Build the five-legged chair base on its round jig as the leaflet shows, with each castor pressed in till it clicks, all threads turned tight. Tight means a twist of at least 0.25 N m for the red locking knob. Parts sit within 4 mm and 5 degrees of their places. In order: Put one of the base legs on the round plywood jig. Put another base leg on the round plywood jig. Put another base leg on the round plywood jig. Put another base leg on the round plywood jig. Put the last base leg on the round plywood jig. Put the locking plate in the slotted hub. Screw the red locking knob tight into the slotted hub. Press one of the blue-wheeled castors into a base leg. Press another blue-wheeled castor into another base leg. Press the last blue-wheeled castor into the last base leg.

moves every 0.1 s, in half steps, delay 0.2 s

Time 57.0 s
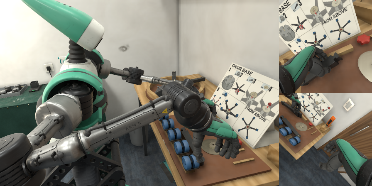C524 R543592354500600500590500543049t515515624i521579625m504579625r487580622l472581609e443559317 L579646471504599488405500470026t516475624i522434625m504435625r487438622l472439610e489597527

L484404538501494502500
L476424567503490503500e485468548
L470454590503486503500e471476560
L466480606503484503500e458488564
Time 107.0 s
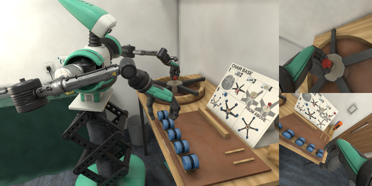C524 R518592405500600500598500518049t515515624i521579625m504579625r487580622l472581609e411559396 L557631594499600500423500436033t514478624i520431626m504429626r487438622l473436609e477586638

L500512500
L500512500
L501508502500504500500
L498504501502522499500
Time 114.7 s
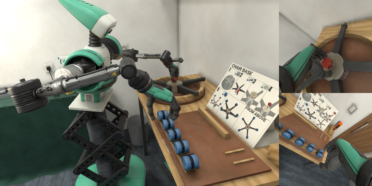C524 R518592405500600500598500518049t515515624i521579625m504579625r487580622l472581609e411559396 L556634595500600500448500415055t515489624i521420626m504419626r487419622l473416609e482593633

L504504522
L493504535
L484500546
L496498553500500500500t499495500
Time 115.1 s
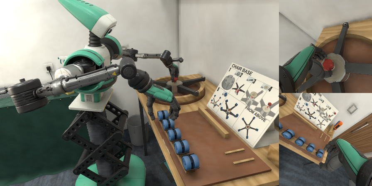C524 R518592405500600500598500518049t515515624i521579625m504579625r487580622l472581609e411559396 L557635597500600500448500415056t516490624i521420626m504419626r487419622l473416609e481592634

L519498553t499492500
L543500533t501491500
L555500509t503491500
L550500477t506494500
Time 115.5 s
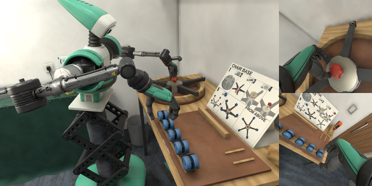C524 R517592405501600500598500518049t515515624i521579625m504579625r487580622l472581609e411559396 L557635607499600500447500415056t511491624i521420626m504419626r487419622l473416609e476588638

L535500455t508499501
L506502442t508505501
L479502442t506510501
L451500454t501514501e494500502
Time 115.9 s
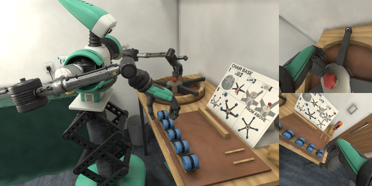C524 R518592406500600500598500518049t515515624i521579625m504579625r487580622l472581609e411559396 L566634603500600500448500415041t516475624i521420626m504419626r487419622l473416609e483592633

L440496471t495514501
L457494487t493511500
L482498495t495503500
Lt497498500
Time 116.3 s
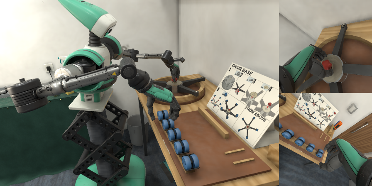C524 R517592405500600500598500518049t515515624i521579625m504579625r487580622l472581609e411559396 L557634595500600500448500415055t519489625i521420626m504419626r487419622l473416609e483593632

hold
Lt499497500
hold
L500500500
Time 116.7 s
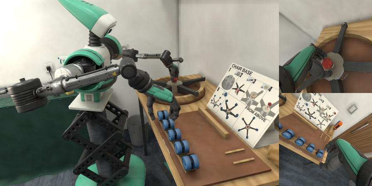C524 R518592405500600500598500518049t515515624i521579625m504579625r487580622l472581609e411559396 L556634595500600500448500415054t515488625i521420626m504419626r487419622l473416609e482593633

L502500499
L503500497500514500500
L501500498500540500500
L500500500500544500500
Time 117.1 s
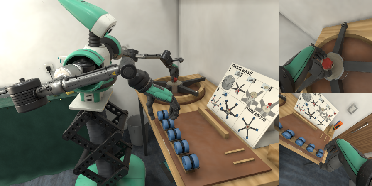C524 R518592405500600500598500518049t515515624i521579625m504579625r487580622l472581609e411559396 L557634594500600500445500417053t515487625i521420626m504419626r487419622l473416609e482592633

L498498501500526500500
hold
hold
hold
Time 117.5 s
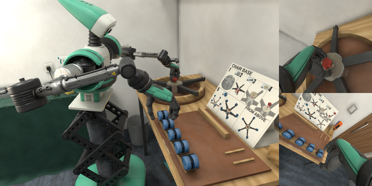C524 R517592405500600500598500518049t515515624i521579625m504579625r487580622l472581609e411559396 L556634594499600500429500430053t515487625i521420626m504419626r487419622l473416609e478589637

Lt500495500i500505500m500505500r500505500l500506500
hold
L501498502t500495500i500506500m500505500r500505500l500505500
Lt500495500i500506500m500505500r500505500l500505500
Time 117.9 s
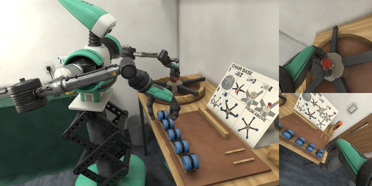C524 R518592405500600500598500518049t515515624i521579625m504579625r487580622l472581609e411559396 L557634594500600500429500430048t515485625i521422626m504422626r487421622l473420609e478589637

L500498500i500507500m500505500r500505500l500505500
Lt500500499i500507500m500506500r500506500l500505500
L500500500i500502500m500506500r500506500l500505500
L500502500t501489498i500507498m500502499r500507500l500506500
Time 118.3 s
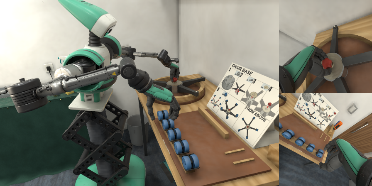C524 R518592405500600500598500518049t515515624i521579625m504579625r487580622l472581609e411559396 L557634594500600500429500430039t515481625i521428626m504428626r487428622l473427609e478589637

L498504499t502471493i500515496m500505498
L498506499500504500500t504457485i499522493m500509496
L498504501500528500500t505456482i499525491m501512495
L498504501500554500500t504457482i499527490m501514495r500501500l500501500
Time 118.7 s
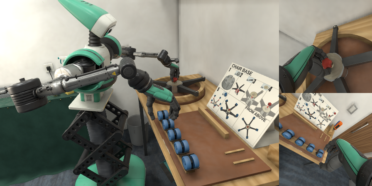C524 R517592405500600500598500518049t515515624i521579625m504579625r487580622l472581609e411559396 L557634594500600500429500430035t515479624i521430626m504429625r487435622l472433609e478589637

L499504502500568500500
L499504502500570500500l500501500
L499504502500570500500
L501504502500570500500
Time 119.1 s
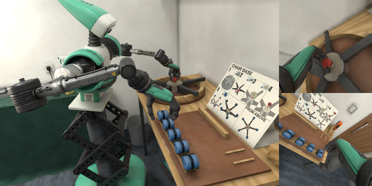C524 R517592405500600500598500518049t515515624i521579625m504579625r487580622l472581609e411559396 L556634594500600500408500461034t516478624i521429626m504429625r487436622l472434609e471583642

L501504502500570500500
L499504502500566500500
L501504504500542500500
L501504504499516498500
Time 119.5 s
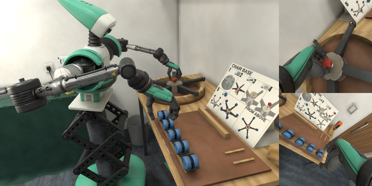C524 R517592405500600500598500518049t515515624i521579625m504579625r487580622l472581609e411559396 L556634594500600500401500510034t516478624i521429626m504429625r487436622l472434609e464573646

hold
hold
L501504502500526500500
L501504502501550502500
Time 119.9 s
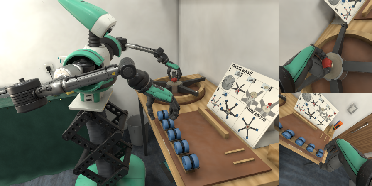C524 R517592405500600500598500518049t515515624i521579625m504579625r487580622l472581609e411559396 L556634594500600500403500523034t516478624i521429626m504429625r487436622l472434609e462571646

L501504504500562500500
L501504504500564500500
L501504502502564499500
L501504502502562499500
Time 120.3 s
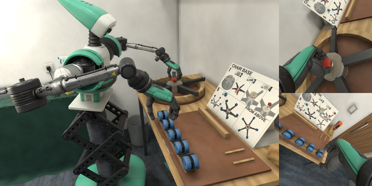C524 R517592405500600500598500518049t515515624i521579625m504579625r487580622l472581609e411559396 L556634594500600500416500554034t516477624i521429626m504429625r487436622l472434609e462571646

L501502502500562500500
L501502502500560500500
L502502501500540500500t502458482
hold
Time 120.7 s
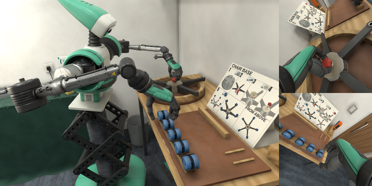C524 R517592405500600500598500518049t515515624i521579625m504579625r487580622l472581609e411559396 L555634594500600500447500585034t516477624i520429626m504429625r487436622l472434609e466576645

hold
hold
L501502502500528500500e521508492
L501502502500554500500
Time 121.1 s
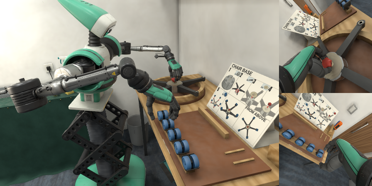C524 R517592405500600500598500518049t515515624i521579625m504579625r487580622l472581609e411559396 L556634594500600500458500591034t517477624i520429626m504429625r487436622l472434609e469579643

L502504501500566500500t500458482i500528490
L501502502500568500500
L500502500502568499500
L500502500502564501500t498459482
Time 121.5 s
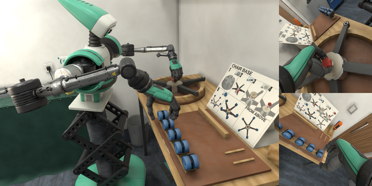C524 R517592405500600500598500518049t515515624i521579625m504579625r487580622l472581609e411559396 L556634595501600500492500600034t518477624i521429626m504429625r487436622l472434609e476583640

L500502500501542502500
L498502501t494458482i499529490
hold
Lt491459482
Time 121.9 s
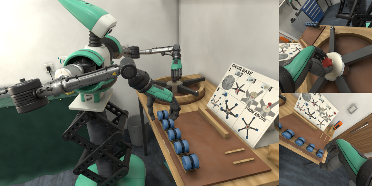C524 R518592405500600500598500518049t515515624i521579625m504579625r487580622l472581609e411559396 L556634595500600499527501596033t522477624i521428626m503430625r487436622l472434609e485588633

L498502501502506499500
L498502501502524499500
L498502501500540500500t490459482
L498502501501532502500
